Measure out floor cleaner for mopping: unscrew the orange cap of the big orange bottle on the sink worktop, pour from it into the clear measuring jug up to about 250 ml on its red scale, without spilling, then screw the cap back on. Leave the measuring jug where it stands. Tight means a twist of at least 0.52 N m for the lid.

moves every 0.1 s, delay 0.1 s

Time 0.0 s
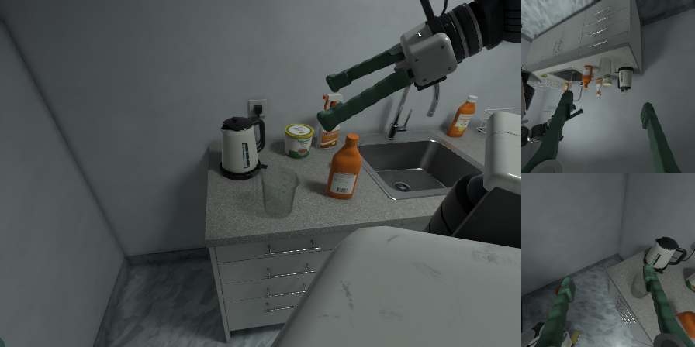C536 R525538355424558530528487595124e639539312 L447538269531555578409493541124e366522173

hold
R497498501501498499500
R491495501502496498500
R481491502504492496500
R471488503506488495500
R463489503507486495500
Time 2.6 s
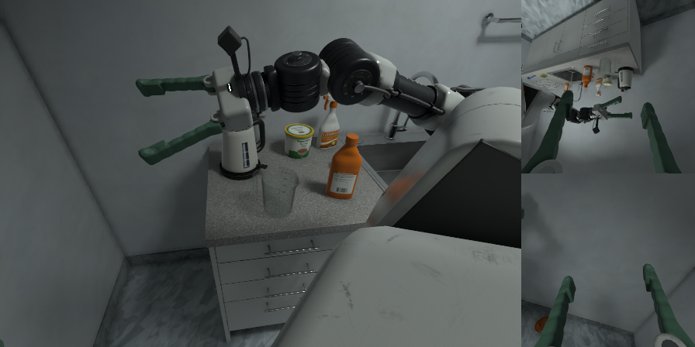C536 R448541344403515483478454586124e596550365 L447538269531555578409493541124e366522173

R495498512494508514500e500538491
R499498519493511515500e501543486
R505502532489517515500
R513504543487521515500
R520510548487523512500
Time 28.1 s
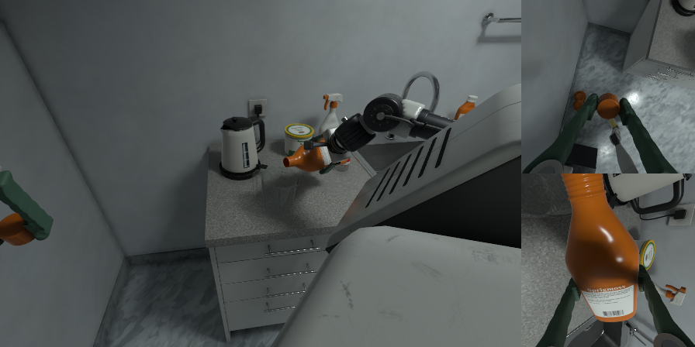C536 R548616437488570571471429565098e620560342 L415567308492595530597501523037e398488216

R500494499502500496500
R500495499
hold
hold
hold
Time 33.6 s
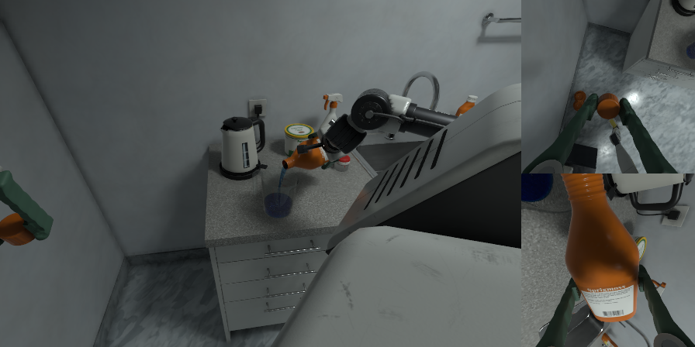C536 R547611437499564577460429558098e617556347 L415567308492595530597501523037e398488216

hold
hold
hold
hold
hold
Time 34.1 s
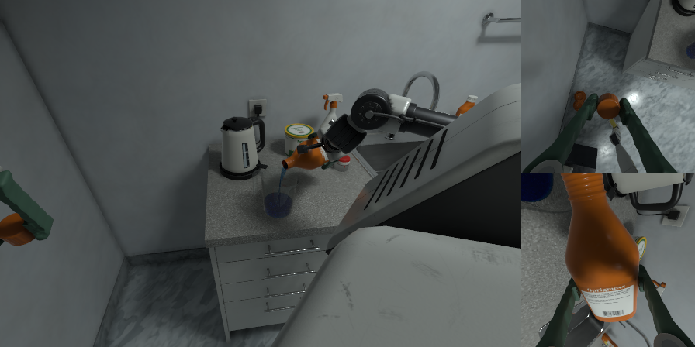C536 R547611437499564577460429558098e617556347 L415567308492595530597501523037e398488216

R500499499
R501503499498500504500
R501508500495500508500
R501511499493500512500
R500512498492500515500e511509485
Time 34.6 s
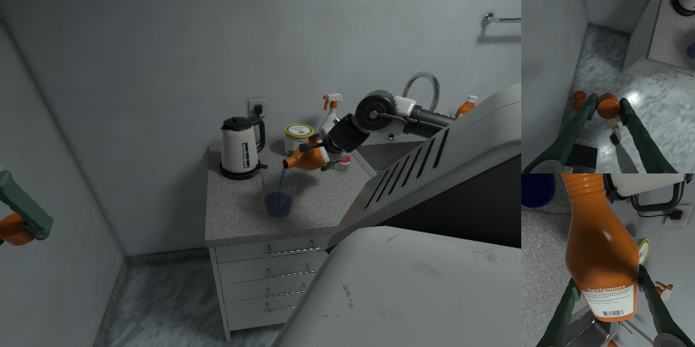C536 R548615437492569572468430563098e619559344 L415567308492595530597501523037e398488216

R499512498491500516500
R497511498491500515500
R496509496492500515500
R495506496493500513500
R497502497496500507500 L500499499
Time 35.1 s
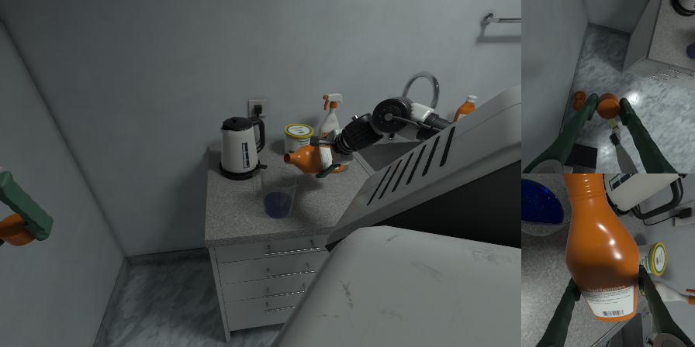C536 R546621436471574560488435575098e622565338 L415567308492595530597501523037e398488216

R499499499499500502500
R500498499
hold
hold
hold
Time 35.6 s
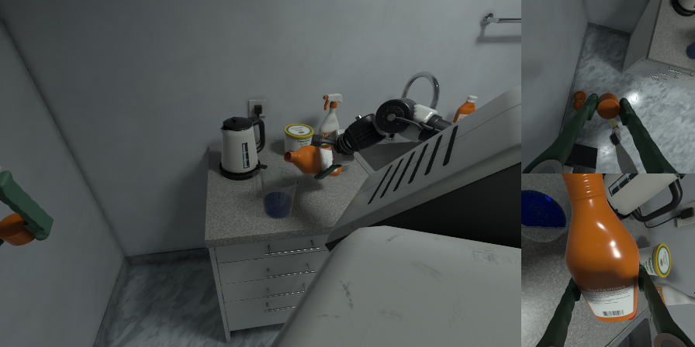C536 R546621436469574559489435575098e622565338 L415567308492595530597501523037e398488216

hold
hold
R499494498499500502500
R497489497498500504500
R495483496496500507500
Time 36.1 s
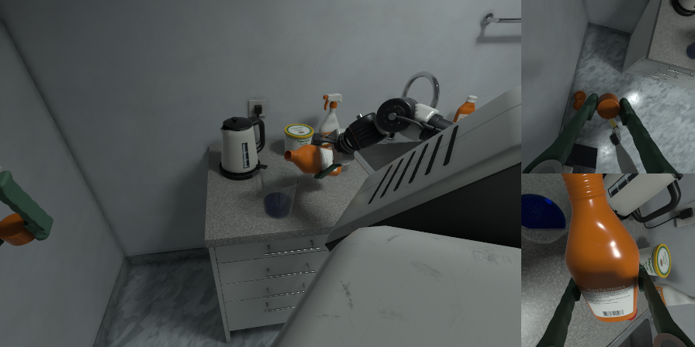C536 R545620436466574558491436577098e623565338 L415567308492595530597501523037e398488216

R493476496494500510500
R490470494493500512500
R486465491492499513500
R480463488493498513500
R474463485495496511500
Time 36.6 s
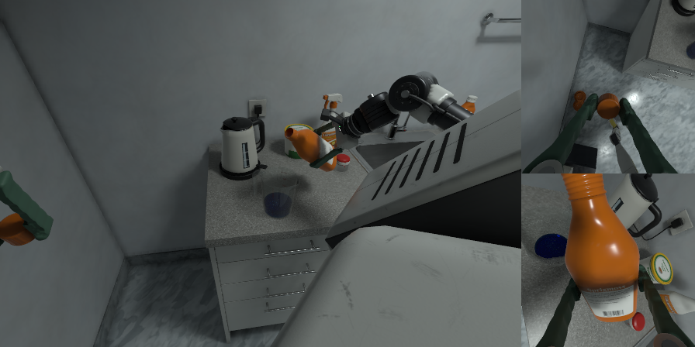C536 R538604432449572547504447585098e621565339 L415567308492595530597501523037e398488216

R468464480496495509500
R463465477497494509500
R459470474497493509500
R457475471497492509500
R455482470497492509500
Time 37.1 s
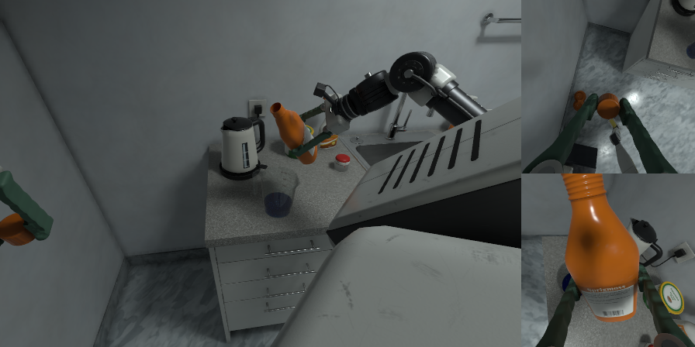C536 R518588419432564535503454589098e618564344 L415567308492595530597501523037e398488216

R454488468497492510500e497499504
R454494466497493510500
R456500465497493509500
R456504465497493508500
R457508464497494508500
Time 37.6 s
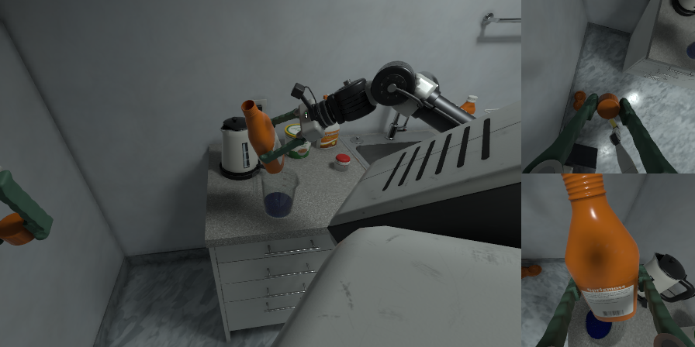C536 R493586401419554522498460592098e616565346 L415567308492595530597501523037e398488216

R458511464498494507500
R458512464498495507500
R459513463498495506500e493493510
R460514463498496506500
R460514463498496505500
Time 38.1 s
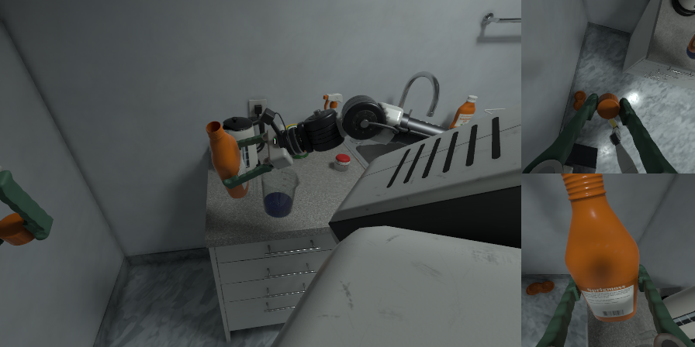C536 R470593381411544511494464593098e612563351 L415567308492595530597501523037e398488216

R461513463499496505500
R466511468499497504500
R473510474499498503500
R476507476499498502500e463453527
R476508476499498502500e453454527
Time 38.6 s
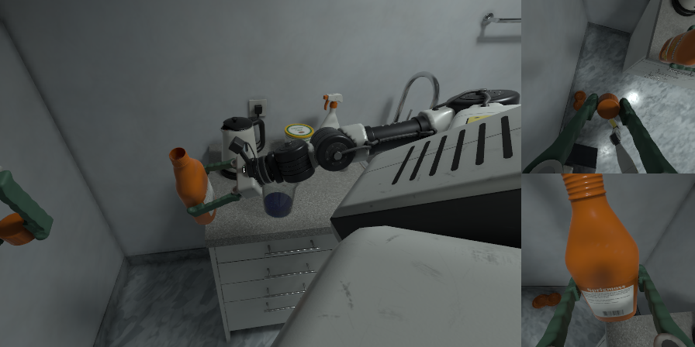C536 R453599365408538506492466594098e597543365 L415567308492595530597501523037e398488216

R474509474499498502500e445466527
R473508473499498502500e443480521
R469507470499498503500e440490519
R465508466499498503500e434499516
R463511462499498503500e432507513
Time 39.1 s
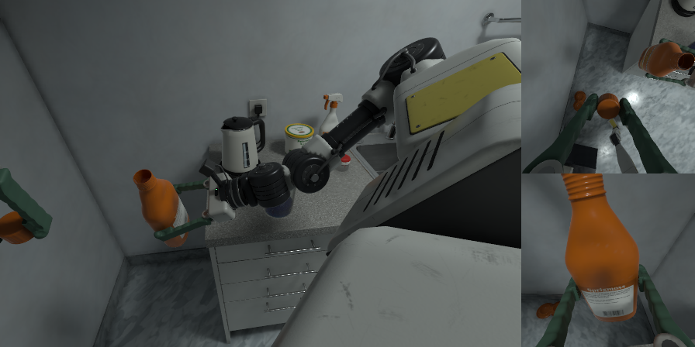C536 R437605350406534501490468594098e565533377 L415567308492595530597501523037e398488216

R459508460499497504500e430512508
R461513459499497502500
R461503462499498503500
R466506465499498502500
R471504469500498502500
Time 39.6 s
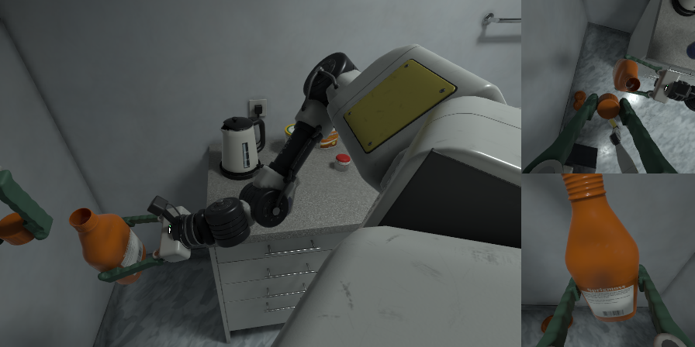C536 R415609328404528496487469594098e530541377 L415567308492595530597501523037e399488216

R478503478500499502500
R486502486
R494500494
R498498498
hold
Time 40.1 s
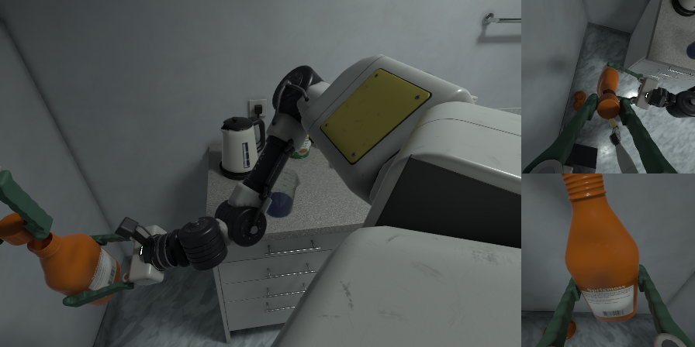C536 R408610321404527495487469594098e520544375 L415567308492595530597501523037e398488216

hold
L499502500503500501500
L499504500507500501500
L500506500511501501500
L500507500514501501500
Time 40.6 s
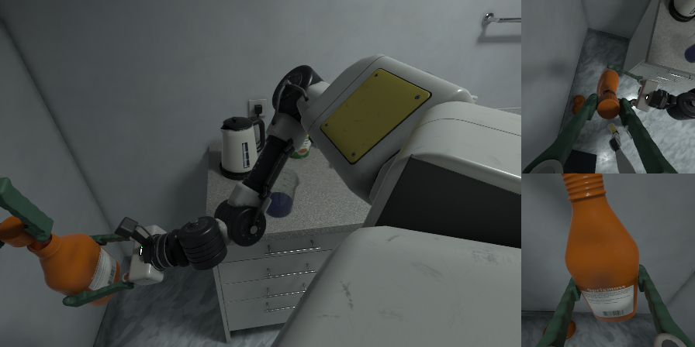C536 R408610321404527495487469594098e520544375 L415568308490592539597501523037e393490211

L500508500515501501500
L500508500515501502500
L500506500512500502500
L500505500509500501500
L501506502e494505495
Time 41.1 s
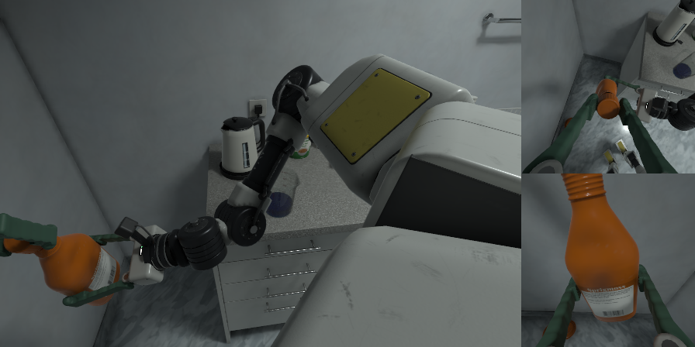C536 R408610321404527495487469594098e520544375 L415572308488579560598499522037e384497203

L500508502e498504501
L500505504e501502504
L499502505e500502503
L499500505e502499503
L500499504e502499503
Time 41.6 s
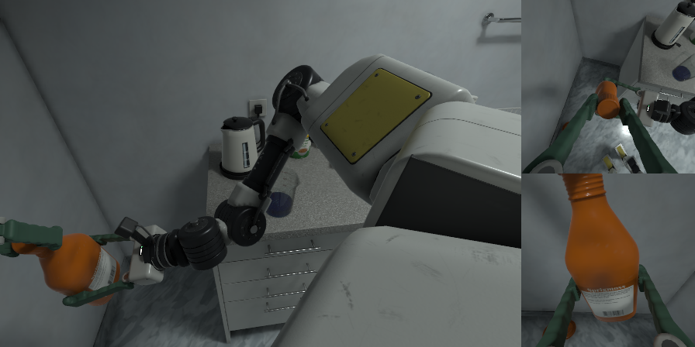C536 R408610321404527495487469594098e519544375 L414574310488579560598498522037e383499204

L500500503497500500500
L500501502493500499500
L500502502488499498500
L500503502484499498500
L500503502482499498500
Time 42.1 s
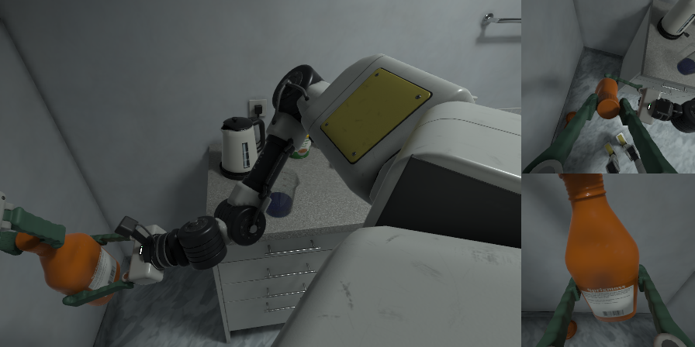C536 R408610322404527495487471595098e520544375 L414575311490589545597499522037e390496212

L501503501483499498500
L501502500490499499500
L500501499497500500500
hold
L499499499500500500500
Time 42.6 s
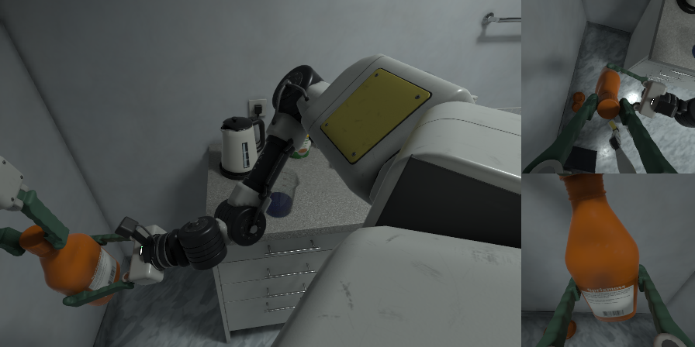C536 R408610321404527495487470594098e520544375 L414577311492595530597501523037e396494220

hold
hold
L501504500
L500507499
L499507499
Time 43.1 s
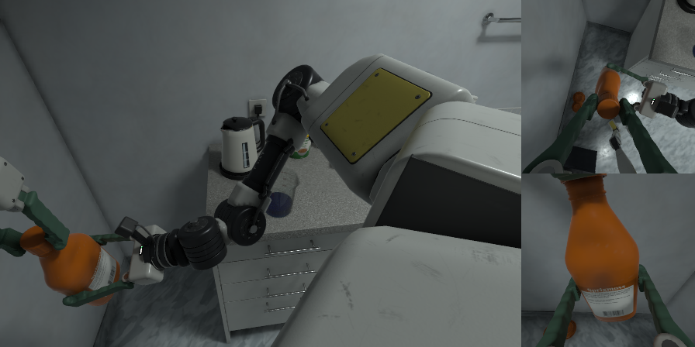C536 R408610321404527495487469594098e519544375 L414578311492595530597501523037e396495220

L500504500500502500500
L501502501499509503500
L501501500498519506500e504492498
L501501500497532510500
L501501499496543513500
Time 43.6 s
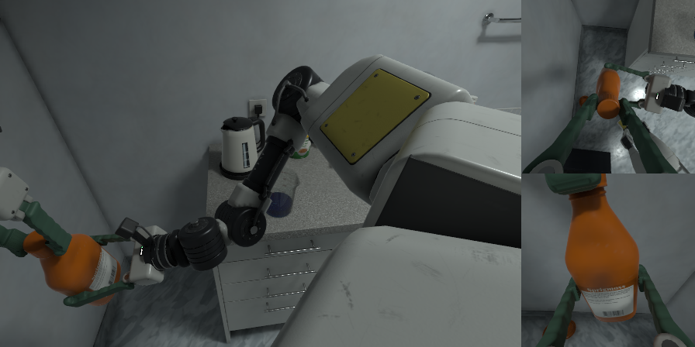C536 R408611321404527496487469594098e519544375 L414579312491595530600508503037e397494220

L501502499496547514500e507489497
L501501500496548514500
L501501500496548515500
L502501500496548515500e510488499
L501501500496548515500
